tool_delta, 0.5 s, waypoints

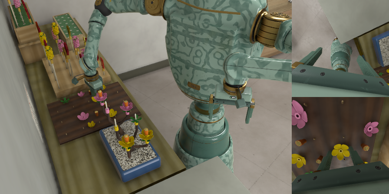R -305 917 1144, 1 100 -1, -59 1 81, 52. L 246 688 719, 0 100 0, -97 0 24, 110. Base. Camera 949, -4 63 78, 100 6 0

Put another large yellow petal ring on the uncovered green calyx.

R500498472500500499497 L500500500 B500500500
